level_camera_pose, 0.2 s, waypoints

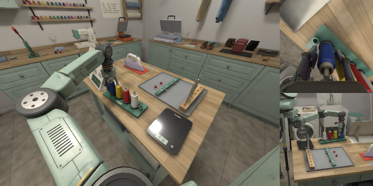R -196 396 538, 0 100 0, 100 0 7, 56. Base. Head -24 40. Camera 1354, 0 64 77, 100 0 0
R451599385500600500600500507056 B500500500 E500500

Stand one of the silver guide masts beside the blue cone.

R451587385500600500600500507056 E501500
